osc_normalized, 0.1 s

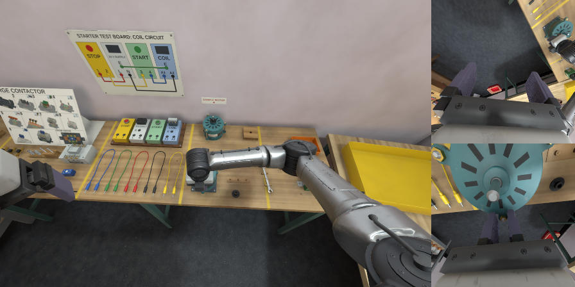R 462 -157 119, 0 0 -100, -59 -81 0, 20. L 448 143 493, 0 0 -100, 0 -100 0, 94. Base. Camera 218 -44 762, 47 -35 -81, -60 -80 0

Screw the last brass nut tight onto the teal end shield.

[0.000, 0.000, 0.016, 0.000, 0.000, 0.000, 0.47, 0.000, 0.000, 0.000, 0.000, 0.000, 0.000, -1.00, 0.000, 0.000, 0.000]
